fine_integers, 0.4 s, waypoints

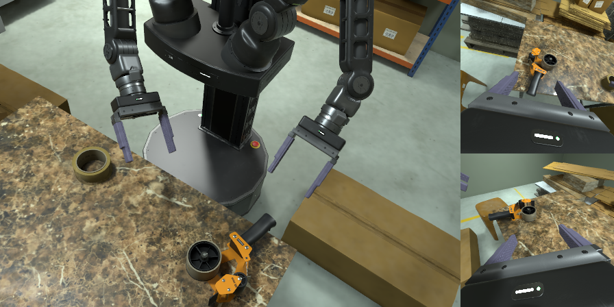R 563 155 172, 47 71 -52, 88 -42 22, 104. L 453 479 200, 74 -10 -67, -8 -100 6, 92. Camera 1024 563 930, -59 -25 -77, -52 85 12
56331,15455,17156,-20131,-14489,-12975,10400,45255,47926,20018,27959,-777,12382,9200

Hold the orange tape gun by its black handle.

62900,24447,12135,-21760,-11778,-13213,10400,48722,47612,11319,26904,-2667,12555,8600
